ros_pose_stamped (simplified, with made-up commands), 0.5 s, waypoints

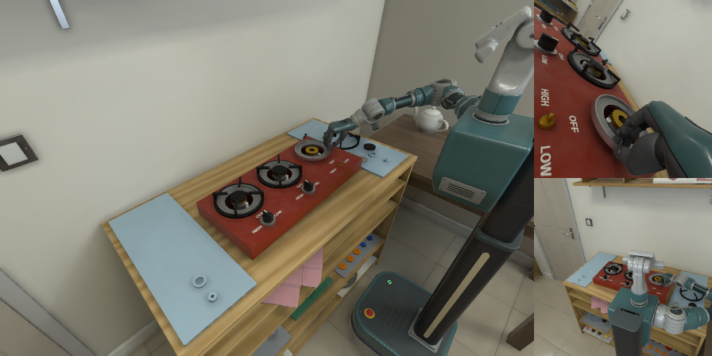R 526 -32 949, 23 24 -94, 62 71 33, 0, tips 15 42 123, 23 53 125, 6 53 124, -10 43 56, -22 42 51. Base. Camera 15 862 1558, 57 -55 -61, -72 -69 -4
pose: {position: {x: 0.5264, y: -0.0319, z: 0.9487}, orientation: {x: 0.347, y: 0.922, z: 0.155, w: 0.068}}
gripper: {position: 0.0000}
thumb: {thumb_x: 0.0152, thumb_y: 0.0416, thumb_z: 0.1229}
index: {index_x: 0.0234, index_y: 0.0529, index_z: 0.1250}
middle: {middle_x: 0.0059, middle_y: 0.0532, middle_z: 0.1244}
ring: {ring_x: -0.0102, ring_y: 0.0433, ring_z: 0.0557}
little: {little_x: -0.0220, little_y: 0.0417, little_z: 0.0507}
base: {forward: 0.0000, left: 0.0000, turn_left: 0.000}

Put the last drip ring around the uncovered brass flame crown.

pose: {position: {x: 0.5282, y: -0.0298, z: 0.9389}, orientation: {x: 0.347, y: 0.922, z: 0.156, w: 0.068}}
thumb: {thumb_x: 0.0213, thumb_y: 0.0777, thumb_z: 0.1009}
index: {index_x: 0.0185, index_y: 0.0322, index_z: 0.1142}
middle: {middle_x: 0.0045, middle_y: 0.0316, middle_z: 0.1104}
ring: {ring_x: -0.0104, ring_y: 0.0427, ring_z: 0.0558}
little: {little_x: -0.0213, little_y: 0.0413, little_z: 0.0512}
base: {forward: 0.0000, left: -0.0001, turn_left: 0.000}
